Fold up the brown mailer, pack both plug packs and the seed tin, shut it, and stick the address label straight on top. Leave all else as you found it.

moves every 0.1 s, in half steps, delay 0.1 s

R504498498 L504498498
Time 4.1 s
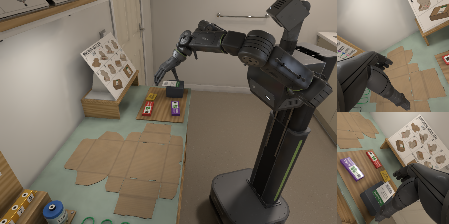C535 R529623570500600500404500474081t513490603i518589604m503590605r489590602l476588586e610613608 L497614475500600500596500526081t513510603i518411604m503410605r489410602l476412586e571561425

R504494498 L504494498
R504480498e500482500 L504480498e499484503
R502462499e498464501 L504462498e499466503
R502444499e496450500 L504446498e499452503
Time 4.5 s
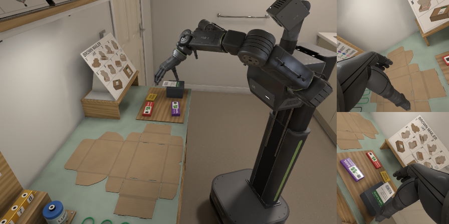C535 R529620570500600500404500474081t513490603i518589604m503590605r489590602l476588586e610610608 L497611475500600500596500526081t513510603i518411604m503410605r489410602l476412586e572559425

R504438498e496446500 L504438498e499448503
R504436498e496444500 L504438498e499448503
R504444498e498446501 L504444498e499450503
R504450498e500450500 L502450499e499452503
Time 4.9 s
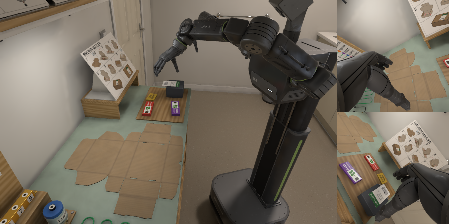C535 R529610570500600500404500474081t513490603i518589604m503590605r489590602l476588586e610601608 L497600475500600500596500527081t513510603i518411604m503410605r489410602l476412586e572549425

R504454498e502452499 L502454499e496454502
R504464498e504456500 L504464498e496458502
Re504474500
hold
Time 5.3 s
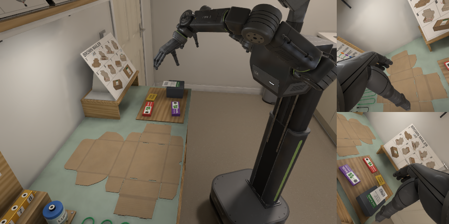C535 R529604570500600500404500474081t513490603i518589604m503590605r489590602l476588586e610595608 L497594475500600500596500526081t513510603i518411604m503410605r489410602l476412586e572543425

hold
hold
hold
hold
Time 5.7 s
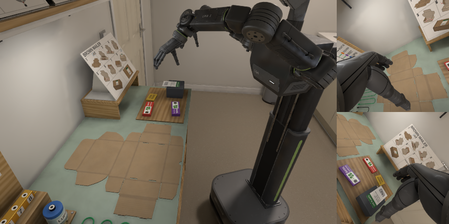C535 R529604570500600500404500474081t513490603i518589604m503590605r489590602l476588586e610593607 L497594475500600500596500526081t513510603i518411604m503410605r489410602l476412586e572542425

B500501499
B502507495
B505517488
B508528480
B511538473
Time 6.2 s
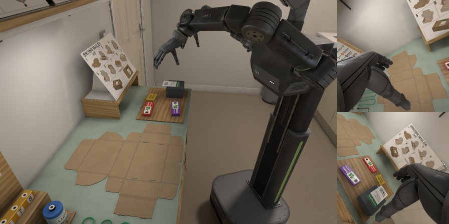C535 R531604569500600499403500476081t513490603i518589604m503590605r489590602l476588586e612593604 L497594475500600500597500525081t513510603i518411604m503410605r489410602l476412586e570541422

B514546468
B517552463
B519557459
B520561456
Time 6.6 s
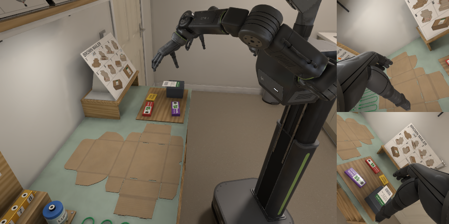C535 R538603557500600500401500485081t513490603i518589604m503590605r489590602l476588586e623593586 L495594466500600500599500515081t513510603i518411604m503410605r489410602l476412586e564541408

B520562455
B519561456
B518559458
B517555461
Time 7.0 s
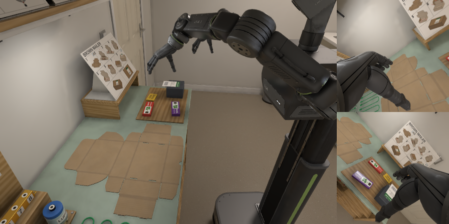C535 R548603540500600500400500500081t513490603i518589604m503590605r489590602l476588586e637593552 L491594457500600500600500500081t513510603i518411604m503410605r489410602l476412586e549542387

B515548466
B513540471
R502500504 B510531477
B506522484
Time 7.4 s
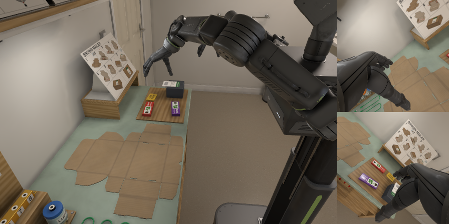C535 R552603528500600500400500509081t513490603i518589604m503590605r489590602l476588586e641593536 L488594451500600500600500491081t513510603i518411604m503410605r489410602l476412586e541542379

B503511492
hold
hold
hold
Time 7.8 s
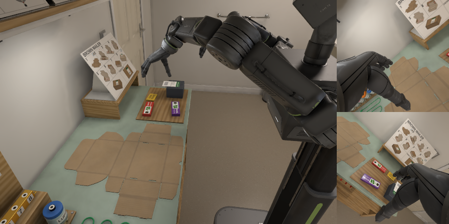C535 R553603525500600500401500512081t513490603i518589604m503590605r489590602l476588586e643594530 L487594449500600500599500488081t513510603i518411604m503410605r489410602l476412586e538541376

hold
hold
hold
L503498496
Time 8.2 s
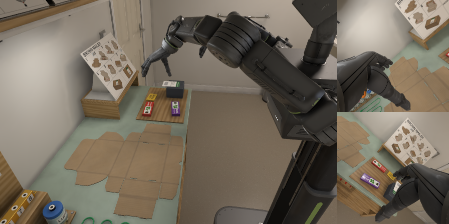C535 R553603526500600500401500512081t513490603i518589604m503590605r489590602l476588586e643593530 L487594450500600500599500488081t513510603i518411604m503410605r489410602l476412586e538541375

hold
hold
hold
hold
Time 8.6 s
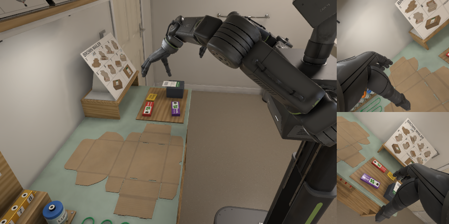C535 R553603526500600500401500512081t513490603i518589604m503590605r489590602l476588586e643593530 L488594450500600500599500488081t513510603i518411604m503410605r489410602l476412586e538542376

hold
L503500496500502500500
L504506500501506497500
L505516502501514493500e477530487
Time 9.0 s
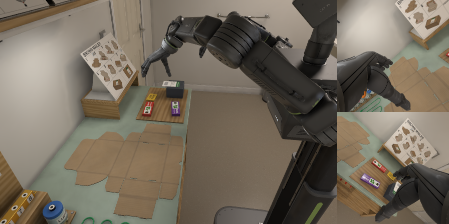C535 R553603526500600500401500512081t513490603i518589604m503590605r489590602l476588586e643593530 L487594450500600500599500488081t513510603i518411604m503410605r489410602l476412586e538542375

L504528500503524489500e462550475
L500538496506532485500e448576463
L491544484507538485500e442600448
L478548469511542487500e440620437
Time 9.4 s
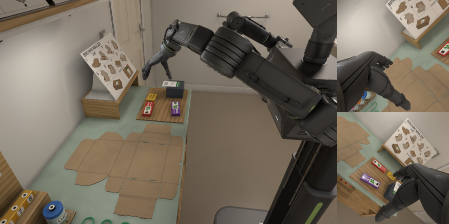C535 R553603526500600500401500512081t513490603i518589604m503590605r489590602l476588586e643593530 L488598451506600501597494475081t513510603i518411604m503410605r489410602l476412586e532549371

L459554445513540491500e447642424
L439564417514534497500e462660409
Re498502501 L421576384513524502500e479670404
L409592349508516507500e502674396
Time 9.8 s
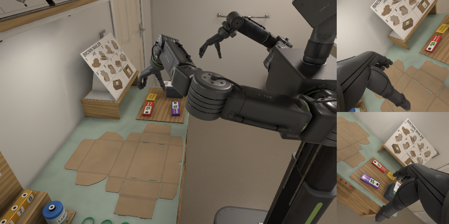C535 R553603526500600500401500512081t513490603i518589604m503590605r489590602l476588586e643594530 L480609441513599506586492450081t513510603i518411604m503410605r489410602l476412586e522580354

L408606315501506511500e521664397
L415618291492498511500e542650397
L433620277483492511500e556630403
L454616279476490511500e562608414
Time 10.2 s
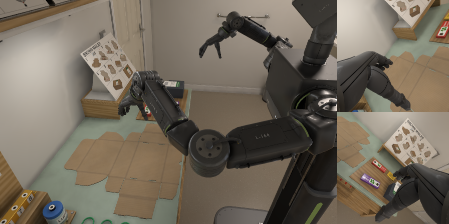C535 R553603526500600500401500512081t513490603i518589604m503590605r489590602l476588586e643593530 L464628409508600506585496447081t513510603i518411604m503410605r489410602l476412586e528607335

L474602293473490508500e562584425
L488582324473492505500e554562441
L498558367477494504500e542540456
L502534417e525524475
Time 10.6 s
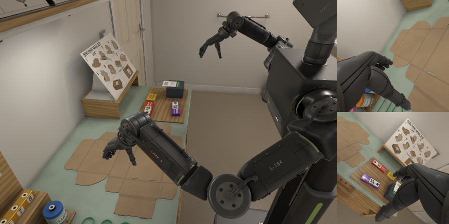C535 R553603525500600500401500512081t513490603i518589604m503590605r489590602l476588586e643593530 L459645374504600492588493452081t513510603i518411604m503410605r489410602l476412586e538619324

L503514460492498502500
hold
hold
hold
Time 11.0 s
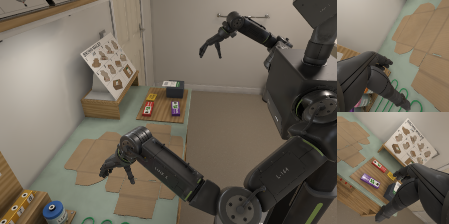C535 R553603526500600500401500512081t513490603i518589604m503590605r489590602l476588586e643593530 L459648366503599487588491454081t513510603i518411604m503410605r489410602l476412586e540621322

hold
hold
L502500499
L504498498
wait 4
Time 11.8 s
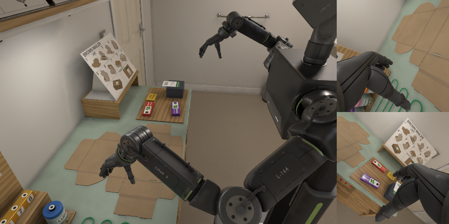C535 R553603526500600500401500512081t513490603i518589604m503590605r489590602l476588586e643593530 L460648366503599487588491454081t513510603i518411604m503410605r489410602l476412586e540620322

R503500501
R502504508498504501500
R500512516496506502500e499518498
R500522525493510504500e495530496
R498530533490512503500e497540495
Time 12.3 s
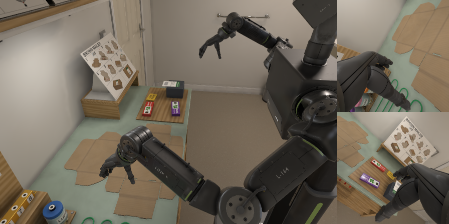C535 R553605528499600498401499515081t513490603i518589604m503590605r489590602l476588586e643594530 L460648366503599487588491454081t513510603i518411604m503410605r489410602l476412586e540620322

R493542538487514505500e492548493
R488554541486514503500e485558493
R483568539484514504500e478568489
R473582533481512503500e470574487
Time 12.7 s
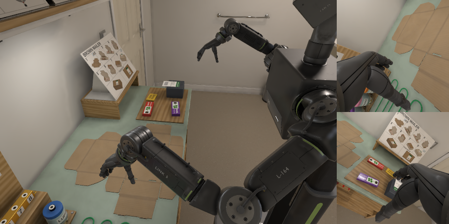C535 R551615535496599489403499524081t513490603i518589604m503590605r489590602l476588586e641606528 L460648366503599487588491454081t513510603i518411604m503410605r489410602l476412586e540620322

R460594522479510503500e458578486
R444604506479506500500e443584483
R426608486481500499500e426586481
R407608464483494498500e411582478
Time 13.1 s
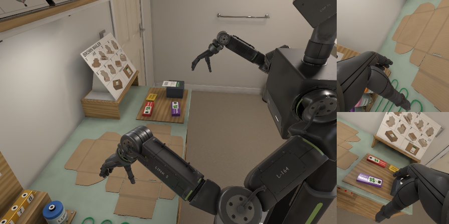C535 R543630538496597477404502528081t513490603i518589604m503590605r489590602l476588586e635616526 L460648366503599487588491454081t513510603i518411604m503410605r489410602l476412586e540620322

R391602443486488499500e396574477
R378590423492482498500e384562475
R369576405497476499500e374548473
R364556392504472498500e368532472
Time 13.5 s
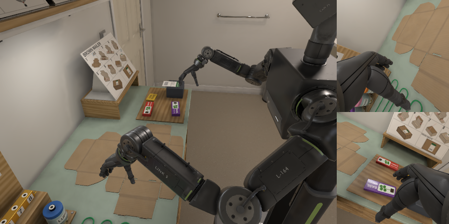C535 R521650525501595469402507518081t513490603i518589604m503590605r489590602l476588586e612631521 L459648366503599487588491454081t513510603i518411604m503410605r489410602l476412586e540620322

R366538384511470499500e366514471
R370520384518468499500e368498472
R381504390526468502500e375484472
R393490401530468504500e383474473
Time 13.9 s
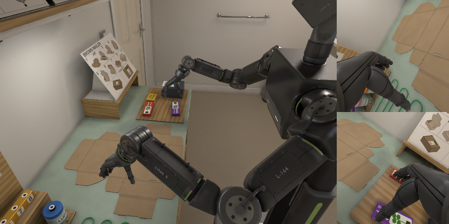C535 R500655508508597476400509501081t513490603i518589604m503590605r489590602l476588586e595633517 L459648366503599487588491454081t513510603i518411604m503410605r489410602l476412586e540620322

R406480412532472505500e395464475
R419474428532476505500e407460476
R432472442531480506500e422458479
R446472455528482505500e435460481
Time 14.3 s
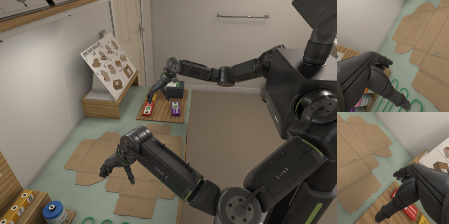C535 R484653494510599496401509486081t513490603i518589604m503590605r489590602l476588586e576627513 L459648366503599487588491454081t513510603i518411604m503410605r489410602l476412586e540620322

R459474467523486505500e450466484
R472478479518490504500e464474488
R484486488511494503500
R493492495
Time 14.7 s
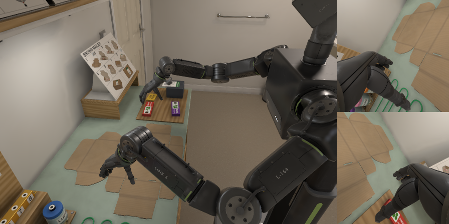C535 R476648489507599511403509479081t513490603i518589604m503590605r489590602l476588586e565620510 L459648366503599487588491454081t513510603i518411604m503410605r489410602l476412586e540620322

hold
hold
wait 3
R506498499
hold
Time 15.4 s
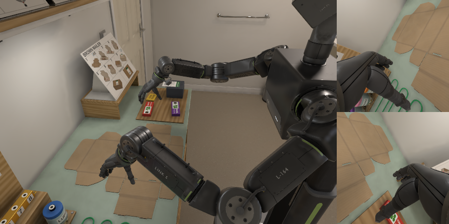C535 R475648489506599512403509478081t513490603i518589604m503590605r489590602l476588586e565620510 L459648366503599487588491454081t513510603i518411604m503410605r489410602l476412586e540620322

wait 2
R502498499
hold
R502504499 L502506499
R499538498e501498502 L499538498e501500497
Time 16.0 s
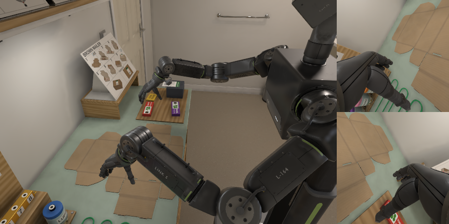C535 R476648489506599512403509479081t513490603i518589604m503590605r489590602l476588586e565620510 L459648366503599487588491454081t513510603i518411604m503410605r489410602l476412586e540620322

R496576497e504508498 L498576496e506510499
R494604497 L495604496e511522508
R494614497 L495614496e512534518
R495616496e500544463 L495616496e512542530
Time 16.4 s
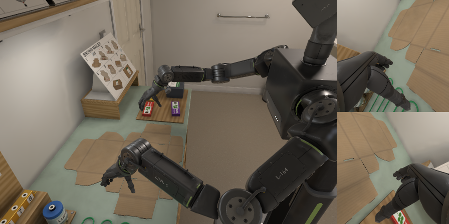C535 R474664488507599512403509479081t513490603i518589604m503590605r489590602l476588586e566623509 L458664366503599487588491454081t513510603i518411604m503410605r489410602l476412586e541623322

R497614495 L495614496
R497600495 L498600496
R496582497 L498582496
R498562496 L499562498
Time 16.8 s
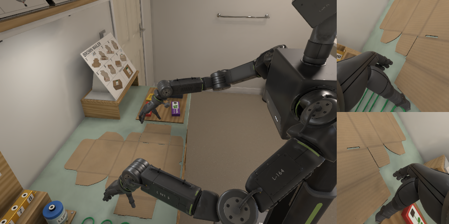C535 R473681488507599512403509478081t513490603i518589604m503590605r489590602l476588586e566628504 L457681365503599487588491454081t513510603i518411604m503410605r489410602l476412586e543629326

R501544497 L499542498
R502526499 L502524499
R502510499
hold
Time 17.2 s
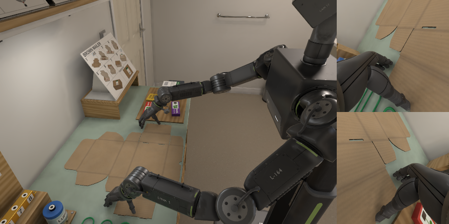C535 R473688487506599512403508478081t513490603i518589604m503590605r489590602l476588586e566631500 L457688365502599487588492454081t513510603i518411604m503410605r489410602l476412586e543631329

hold
hold
R508502498 L508502498
R514502497 L514500497
R519500497m501500501 L519500497m501501501
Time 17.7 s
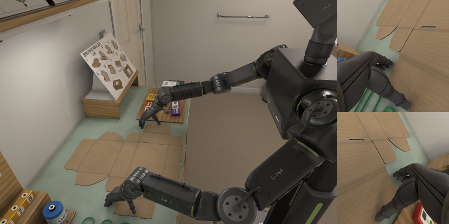C535 R473688487505599512403508479081t513490603i518589604m503590605r489590602l476588586e566631500 L457688365502599487588492454081t513510603i518411604m503410605r489410602l476412586e544631329

R525498496m502498501 L525498496
R545498494 L545498494m501504501
R566498491m502496501 L566498491
R579498491m501496501 L580498488m501505501
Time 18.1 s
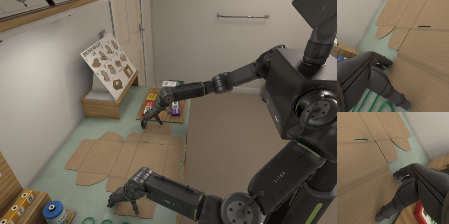C535 R477688487505599512403508479081t513490603i518589604m503592605r489590602l476588586e570632503 L461688364502599487588492454081t513510603i518411604m503408605r489410602l476412586e547632325

R586498490m500496501 L585498488
R586500490 L585500488
R585500488m499499500 L583500489m500501500
R583500489m500501500 L583500489m500499500
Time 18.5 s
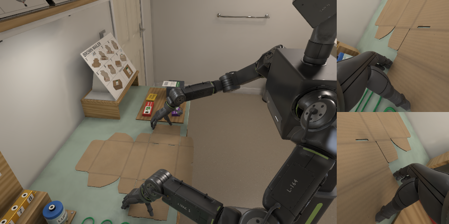C535 R493687485505599512403508479081t513490603i518590604m504588606r489590602l476588586e584634512 L476687362502599487588492454081t513510603i518410604m504413606r489410602l476412586e558635313

R578500489i500498501 L578500489
R566500491m500501500 L568500490m499498500
R551500493 L553500492i500502501
R532500496i501498501 L532500496
